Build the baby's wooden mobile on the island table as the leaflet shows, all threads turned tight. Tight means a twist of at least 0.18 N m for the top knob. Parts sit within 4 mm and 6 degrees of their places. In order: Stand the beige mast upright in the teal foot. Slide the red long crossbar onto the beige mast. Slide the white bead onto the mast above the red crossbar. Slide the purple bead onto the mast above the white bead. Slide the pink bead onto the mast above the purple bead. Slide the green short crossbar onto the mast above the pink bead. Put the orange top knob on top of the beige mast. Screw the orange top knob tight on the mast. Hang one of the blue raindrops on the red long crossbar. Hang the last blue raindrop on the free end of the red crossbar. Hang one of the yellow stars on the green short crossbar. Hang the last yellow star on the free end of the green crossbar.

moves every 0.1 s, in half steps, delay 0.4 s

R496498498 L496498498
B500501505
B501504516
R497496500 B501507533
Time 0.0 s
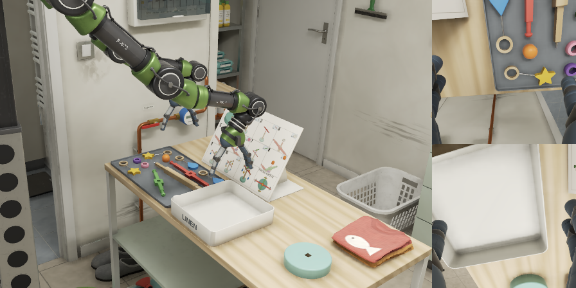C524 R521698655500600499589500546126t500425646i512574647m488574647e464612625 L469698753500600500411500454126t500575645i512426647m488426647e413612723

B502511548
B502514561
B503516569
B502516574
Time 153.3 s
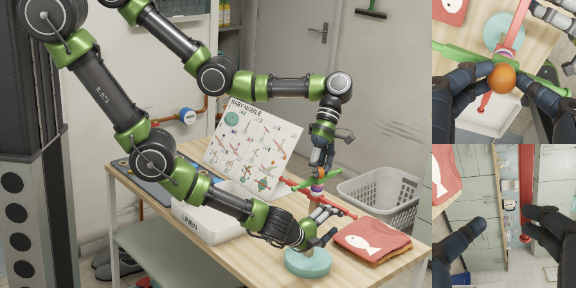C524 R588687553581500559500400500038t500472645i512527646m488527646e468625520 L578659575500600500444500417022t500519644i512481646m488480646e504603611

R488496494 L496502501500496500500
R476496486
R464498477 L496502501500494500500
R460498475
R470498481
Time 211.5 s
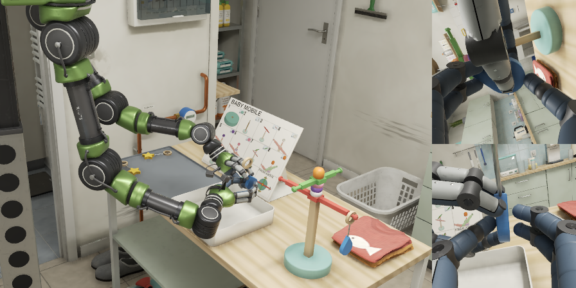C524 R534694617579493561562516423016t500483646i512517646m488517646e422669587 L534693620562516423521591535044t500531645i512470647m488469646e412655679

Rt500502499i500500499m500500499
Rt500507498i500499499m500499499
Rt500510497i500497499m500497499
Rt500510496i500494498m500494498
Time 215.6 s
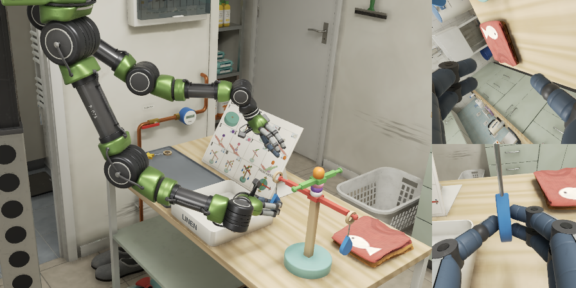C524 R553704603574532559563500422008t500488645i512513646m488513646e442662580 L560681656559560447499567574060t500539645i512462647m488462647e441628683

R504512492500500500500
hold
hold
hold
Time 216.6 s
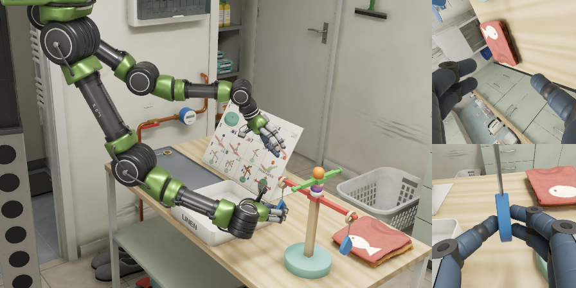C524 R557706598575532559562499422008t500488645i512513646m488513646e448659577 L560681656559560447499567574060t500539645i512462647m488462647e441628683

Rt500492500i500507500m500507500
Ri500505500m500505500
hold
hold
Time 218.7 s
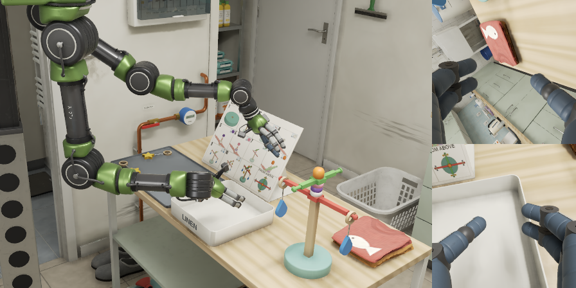C524 R520707621566560544553505415041t500470646i512528646m488528647e406670590 L560681656559560447499567574060t500539645i512462647m488462647e441628683

R385516628489512534500
R383520627490512533500
R381524624489512531500
R377528622489512531500
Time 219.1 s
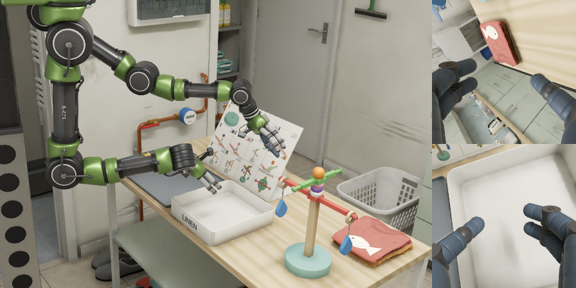C524 R499708646552579532542509410043t500469646i512530646m488530647e394669586 L560681656559560447499567574060t500539645i512462647m488462647e441628683

R376532617489514531500
R375534616491514530500
R376536617491516530500
R376538617489516529500
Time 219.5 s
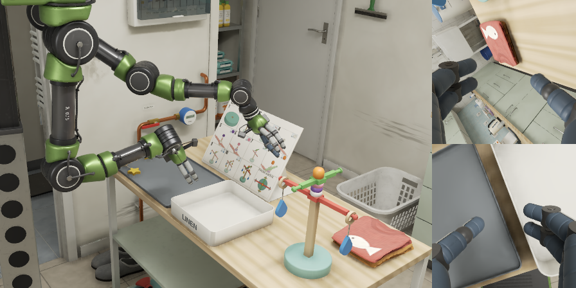C524 R482711664540588524534510406043t500469646i512530646m488530647e396669583 L560681656559560447499567574060t500539645i512462647m488462647e441628683

R377538619489518529500
R380538619489518529500
R383536617489518529500
R389534612488516527500
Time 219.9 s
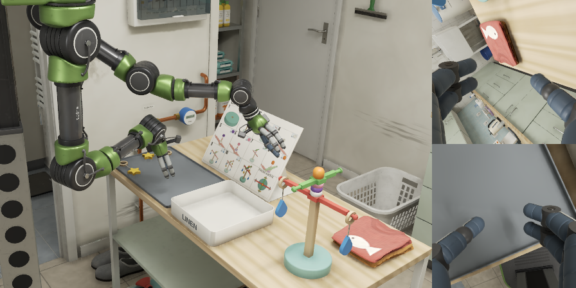C524 R461716684526595515524508403043t500469646i512530646m488530647e404670586 L560681656559560447499567574060t500539645i512462647m488462647e441628683

R407530595490514523500
R431528571492510516500
R458522543496506511500
R479514519
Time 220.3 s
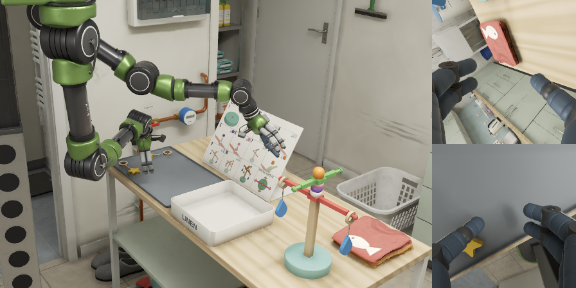C524 R440723704511599506513504401043t500469646i512530646m488530647e410670601 L560681656559560447499567574060t500539645i512462647m488462647e441628683

hold
hold
hold
hold
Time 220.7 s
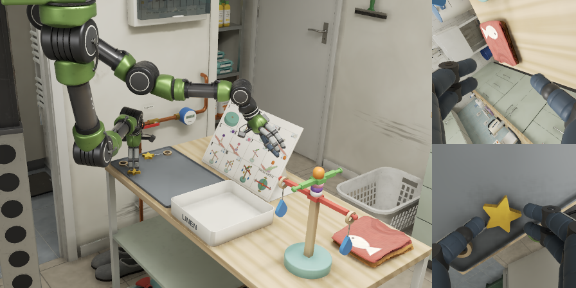C524 R426728717501600500505499400043t500469646i512530646m488530647e411667615 L560681656559560447499567574060t500539645i512462647m488462647e441628683

hold
hold
hold
R499500498
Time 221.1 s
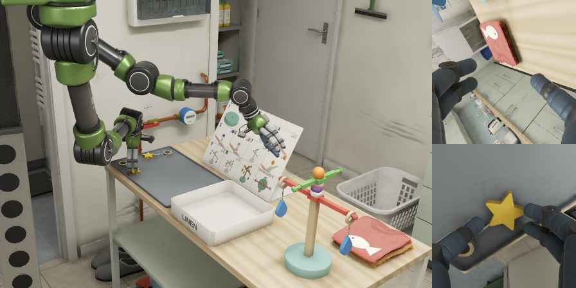C524 R426729718500600500505500400043t500469646i512530646m488530647e411666616 L560681656559560447499567574060t500539645i512462647m488462647e441628683

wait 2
R499510498
R500520497502502499500
R500526497
R500524497
R499516498
hold
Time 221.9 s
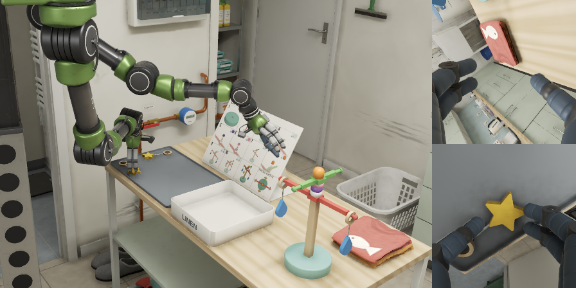C524 R426730718500600500505500400043t500469646i512530646m488530647e411667616 L560681656559560447499567574060t500539645i512462647m488462647e441628683

hold
Rt500505500i500496500m500496500
Rt500512500i500488500m500488500
Rt500512500m500488500
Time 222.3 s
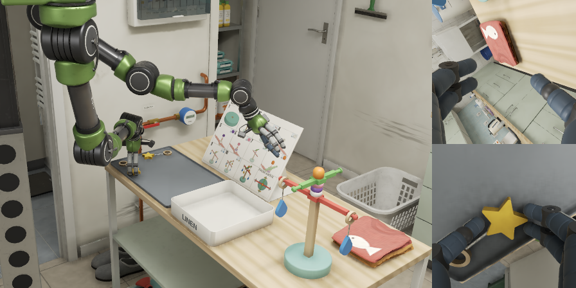C524 R426734718500600500504500400043t500469646i512530646m488530647e411667615 L560681656559560447499567574060t500539645i512462647m488462647e441628683

Rt500511500i500488500m500488500
Rt500502499i500500499m500499499
Rt500505497i500498498m500498498
Rt500508496i500496497m500496497
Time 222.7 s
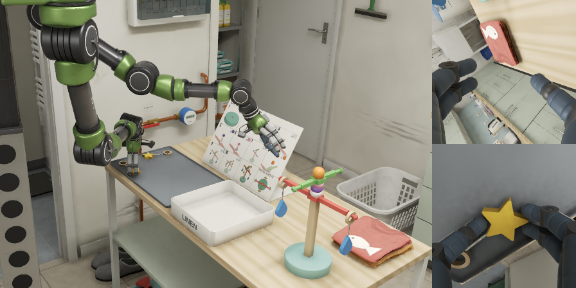C524 R426734718500600500504500400030t500476646i512523647m488523647e411667615 L560681656559560447499567574060t500539645i512462647m488462647e441628683

hold
Rt500508497i500493498m500493498
Rt500508498
hold
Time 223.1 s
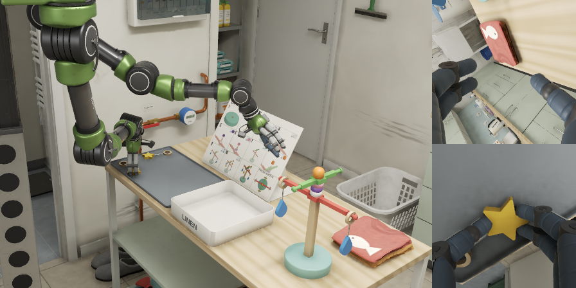C524 R426734718500600500504500400025t500479645i512521646m488521647e411667615 L560681656559560447499567574060t500539645i512462647m488462647e441628683

hold
R497478500
R502456496
R525442473507504499500
R555444447516510500500
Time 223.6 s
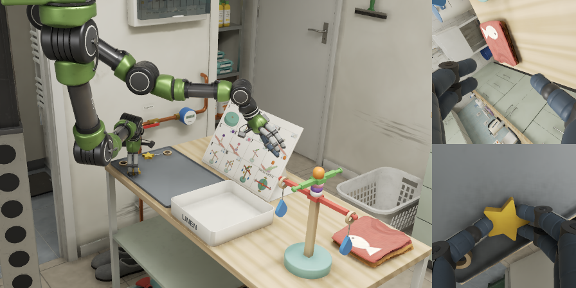C524 R426734718500600500504500400024t500480645i512521646m488521646e411667615 L560681656559560447499567574060t500539645i512462647m488462647e441628683

R583454415522514503500
R600458394528518503500
R607462381531522504500
R609462377531524504500
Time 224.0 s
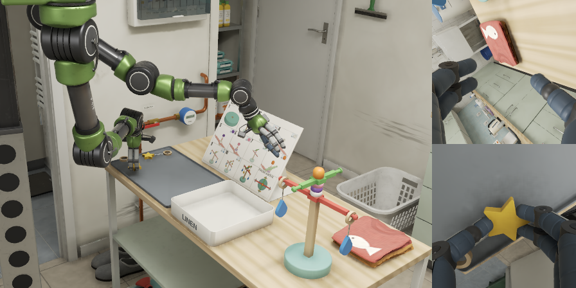C524 R430726714500600504502504400024t500480645i512521646m488521646e411668610 L560681656559560447499567574060t500539645i512462647m488462647e441628683

R608462375531526504500
R608464375530526502500
R608466375530528502500
R609468377531530501500
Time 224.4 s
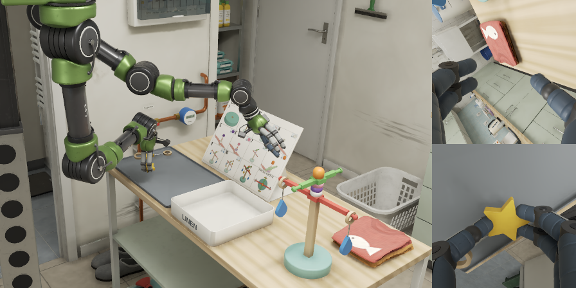C524 R448720696498598521490521403024t500480645i512521646m488521646e406670590 L560681656559560447499567574060t500539645i512462647m488462647e441628683

R610470378533532500500
R613472379534532499500
R613472379536534497500
R612474377538534496500
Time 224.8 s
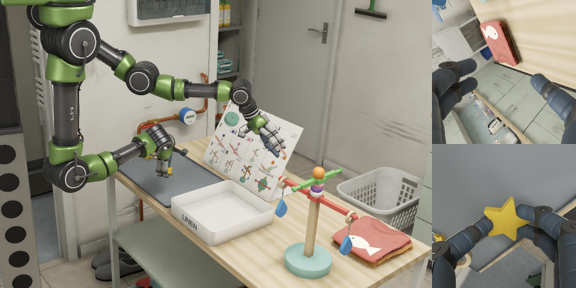C524 R466713675501592539475538411024t500480645i512521646m488521646e396669581 L560681656559560447499567574060t500539645i512462647m488462647e441628683

R608476375536534494500
R606476372537534492500
R600476368535532490500
R595476365535532490500
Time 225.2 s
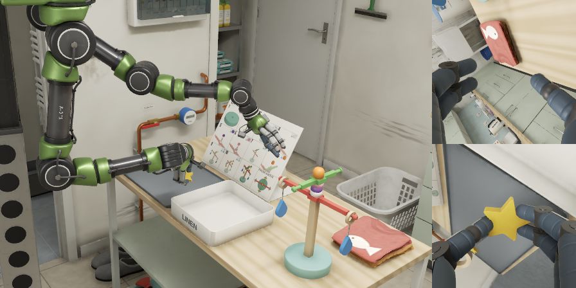C524 R484709657509583555461554425024t500480645i512521646m488521646e390669584 L560681656559560447499567574060t500539645i512462647m488462647e441628683

R590476361537532492500
R584476358537532492500
R580476356538532493500
R578476356538530493500
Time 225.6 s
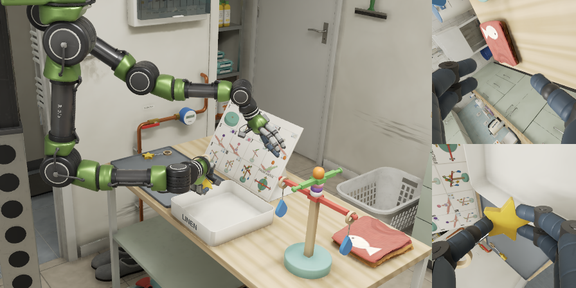C524 R502704636524568569451570448024t500480645i512521646m488521646e393669590 L560681656559560447499567574060t500539645i512462647m488462647e441628683

R578476356539530492500
R578476356539530492500
R579476357539530492500
R579474357541528494500
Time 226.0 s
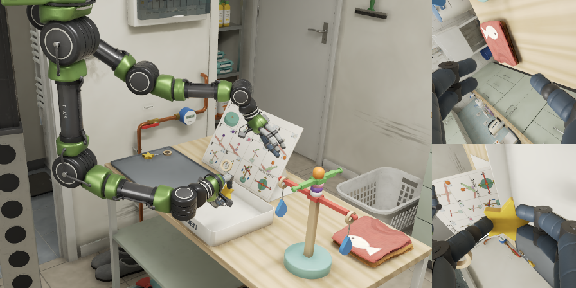C524 R519699609542548577447582478024t500480645i512521646m488521646e405670591 L560681656559560447499567574060t500539645i512462647m488462647e441628683

R581474360539530492500
R582472362539530492500
R580472372537530492500
R577472387532528493500
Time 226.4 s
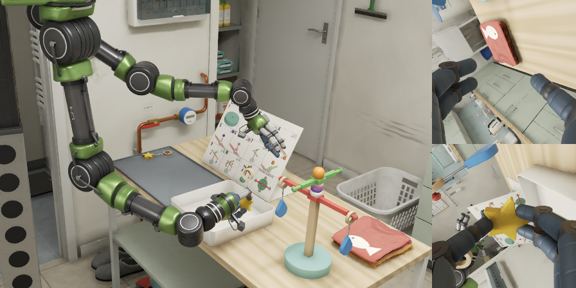C524 R533695584557527577449586507024t500480645i512521646m488521646e419669583 L560681656559560447499567574060t500539645i512462647m488462647e441628683

R564476417525524496500
R552482447516518498500
R530488474510510500500
hold
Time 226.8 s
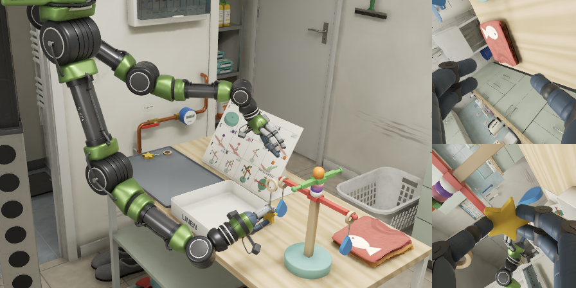C524 R545690564569509572456584531024t500480645i512521646m488521646e431665574 L560681656559560447499567574060t500539645i512462647m488462647e441628683

hold
hold
hold
hold
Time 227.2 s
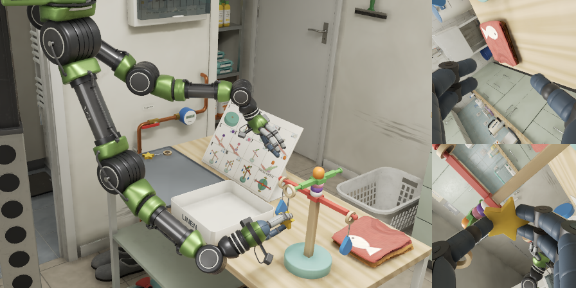C524 R554688554576501565461581544024t500480645i512521646m488521646e440661568 L560681656559560447499567574060t500539645i512462647m488462647e441628683

hold
R495496504
hold
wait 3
R505500509500502497500
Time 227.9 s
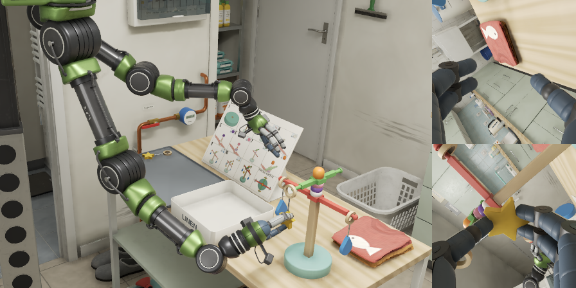C524 R554687554576501565461581544024t500480645i512521646m488521646e440661568 L560681656559560447499567574060t500539645i512462647m488462647e441628683

R514500517
R521500524500502497500
R523498526
R522500521
R518504519
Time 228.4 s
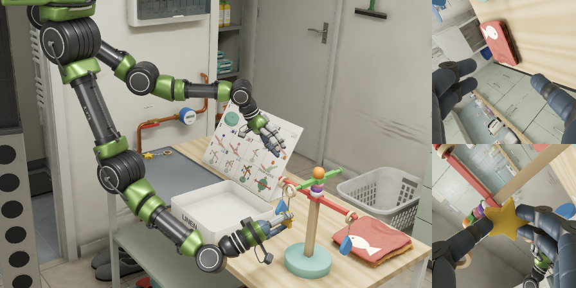C524 R555688555576501565462581545024t500480645i512521646m488521646e440661568 L560681656559560447499567574060t500539645i512462647m488462647e441628683

R511508511
R503510508
R500506503
hold
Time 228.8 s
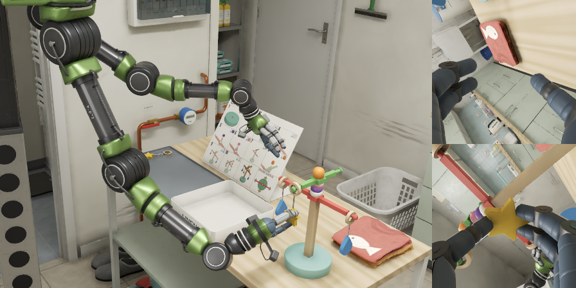C524 R559688559576500564462581545024t500480645i512521646m488521646e444660569 L560681656559560447499567574060t500539645i512462647m488462647e441628683

hold
hold
Ri500494499
Rt500503498i500497499m500497499
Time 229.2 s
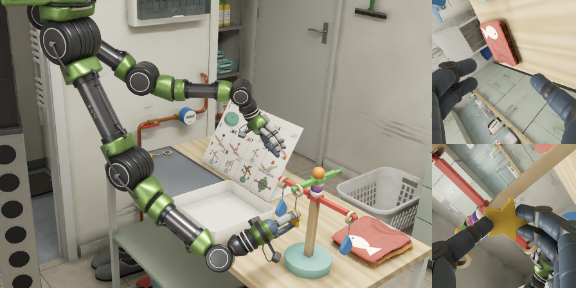C524 R560690560577500564463581545024t500480645i512521646m488521646e446658568 L560681656559560447499567574060t500539645i512462647m488462647e441628683

Rt500496500i500503500m500503500
Rt500491500i500507500m500507500
Rt500491501i500508501m500508501
Rt500493501i500507501m500507501
Ri500503500m500503500
Rt500499500
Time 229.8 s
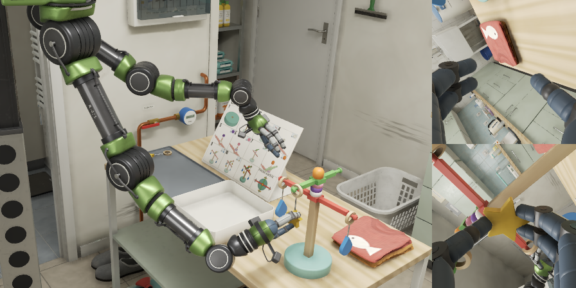C524 R560690560577500564462581545028t500478645i512522646m488522646e447658568 L560681656559560447499567574060t500539645i512462647m488462647e441628683

R494496499 L492498503t500496500i500504500m500504500
R480496488 L480506516504502502500t500495500i500505500m500505500
R463498478 L460516536508506504500t500495500i500505500m500505500
R438500485494494499500 L431528561515512506500t500495500i500505500m500505500
R421502506488484497500 L406538581519518508500t500498500i500502500m500502500
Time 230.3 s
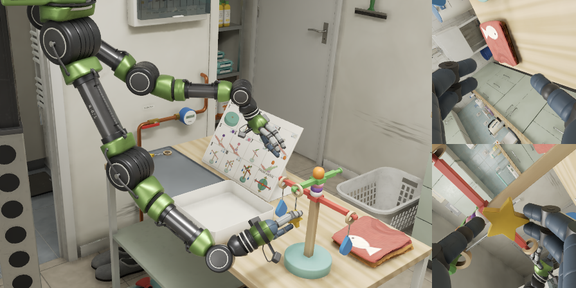C524 R560690560577500564462581545042t500470646i512529646m488529646e447658568 L560681656559560447499567574060t500539645i512462647m488463647e441629683

R403506548479470496500 L389544595521520511500t500495499i500504499m500504499
R393510584471458495500 L381546601523522513500t500499500i500502500m500502500
R387514609466450496500 L378548603524522512500t500496499i500504499m500504499
R385514615466446496500 L377548606524522512500t500499500i500501500m500501500
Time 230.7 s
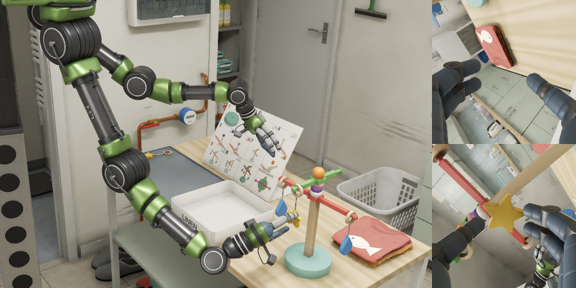C524 R554691557576501566462582543042t500470646i512529646m488529646e440661569 L553684662555565448500563578048t500533645i512468647m488468647e433639686

R384514618466446496500 L376546604524522512500t500500501
R384514621465444494500 L376544604524522512500m500499500
R385514623464444496500 L375544603526522510500
R386514624464444496500 L372544603527520512500
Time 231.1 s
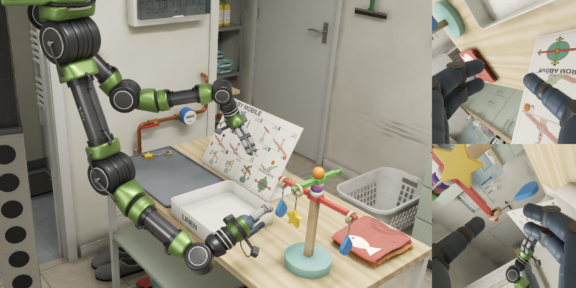C524 R538692569562510578457587523042t500470646i512529646m488529646e432665573 L535691677546574450506553584043t500530645i512470646m488471646e422649691

R386514624465446497500 L372544600527520512500
R385514623465446497500 L371544598525520513500
R389512617465448497500 L370544597524520512500
R396510607469450496500 L370544597524520512500
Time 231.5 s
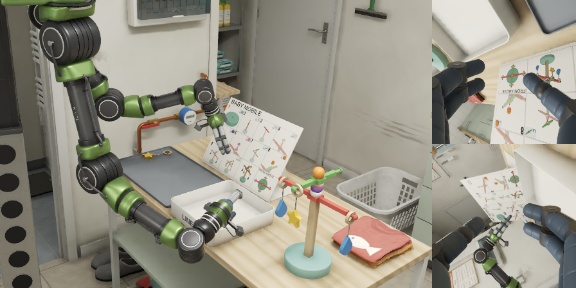C524 R518696589535526590457590491042t500470646i512529646m488529646e422668581 L514700695535583457514541590043t500530646i512471646m488471646e407659696

R417508585475460497500 L370544597524520512500
R438506561483470498500 L370544597524520512500
R466504534 L371544598524520512500
R484500515497492500500 L371542598524518512500
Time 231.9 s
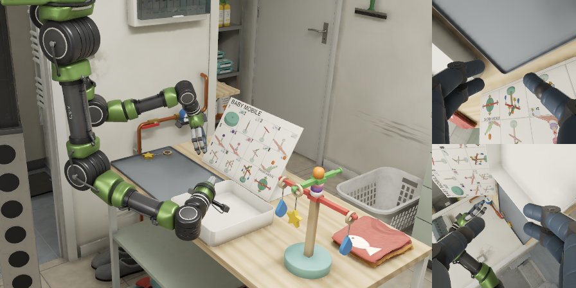C524 R499699609508545589466585460042t500470646i512529646m488529646e411670588 L492707712524591466523528593043t500530646i512471646m488471646e391666698

L373542597527518512500
R498498501 L371542595527518512500
L378542590525518513500
L389540582523518513500
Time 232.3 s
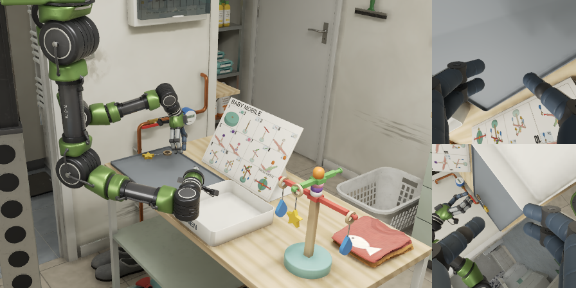C524 R486701621492556582476579444042t500470646i512529646m488529646e405670591 L470715729514596477533517593043t500530646i512471646m488471646e375669696

L414538562519514511500
L439534542515510506500
L467522523
hold
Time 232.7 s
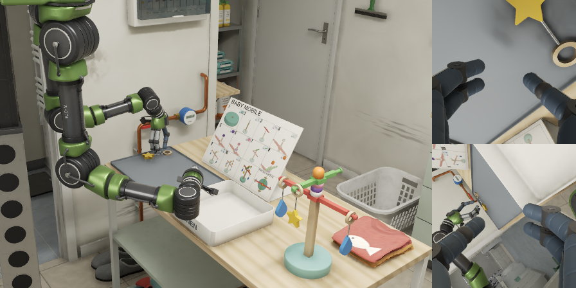C524 R486701622491556582477579443042t500470646i512529646m488529646e405670591 L445724748505600492543505590043t500530646i512471646m488471646e361670690

hold
hold
hold
hold
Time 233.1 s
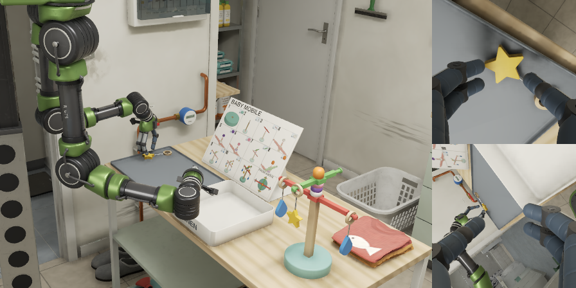C524 R486701622491556582477579443042t500470646i512529646m488529646e405670591 L435729755501600500548500588043t500530646i512471646m488471646e358670688

hold
R499500498 L499500498
hold
hold
R499500498 L500500500
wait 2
L499508498
L500518497500500503500
L500526497
L500524500
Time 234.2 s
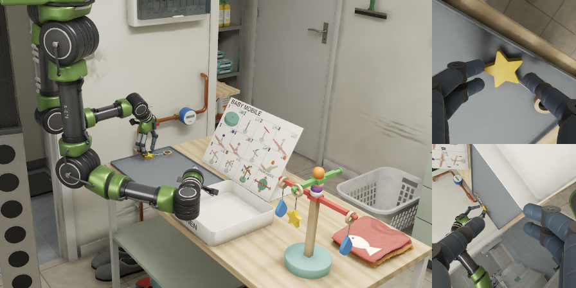C524 R486701622491556582477579443042t500470646i512529646m488529646e405670591 L436729755501600500548500588043t500530646i512471646m488471646e358670688

hold
hold
L499502498
Lt500495499i500504500m500504500
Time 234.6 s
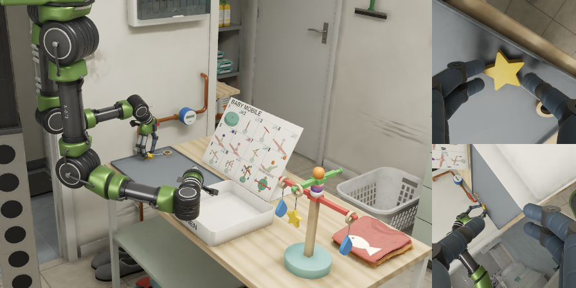C524 R486701622491556582477579443042t500470646i512529646m488529646e405670591 L436732755500600500548500588043t500530646i512471646m488471646e358670688

L499500498t500487499i500512500m500511500
Lt500488500m500511500
Lt500490500i500511500m500511500
Lt500500499i500500499m500499499
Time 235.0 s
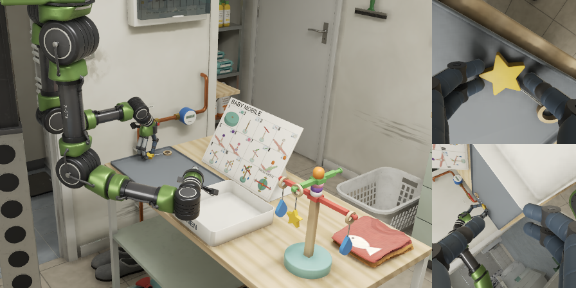C524 R486701622491556582477579443042t500470646i512529646m488529646e405670591 L436734755499600500548501588043t500530646i512471646m488471646e359670689

Lt500497497i500502498m500501498
Lt500494497i500504498m500504498
Lm500504499
Lt500493498i500506498m500505499
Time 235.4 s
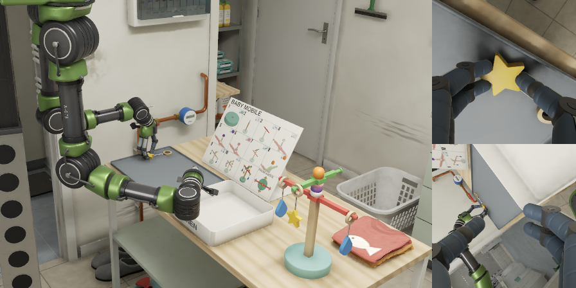C524 R486701622491556582477579443042t500470646i512529646m488529646e405670591 L436734755499600500548500588026t500522646i512479647m488479647e359670689

hold
Lm500506499
hold
hold
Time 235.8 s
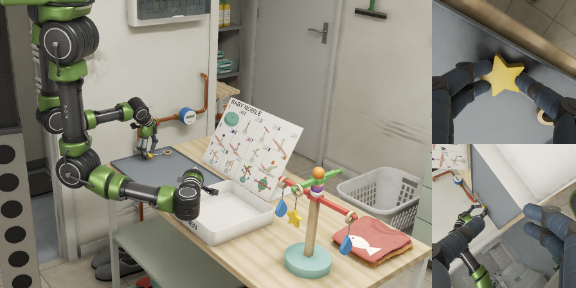C524 R486701622491556582477579443042t500470646i512529646m488529646e405670591 L436734755499600500548501588025t500521644i512479646m488478646e359670689

R502500522497494500500t500505500i500496500m500495500 L498480501
R504500548497486500500 L500460497499500498500
R510502584496474501500t500505500i500496500 L515446480493502495500
R515504610496466501500t500504500i500496500m500496500 L536448459484506490500
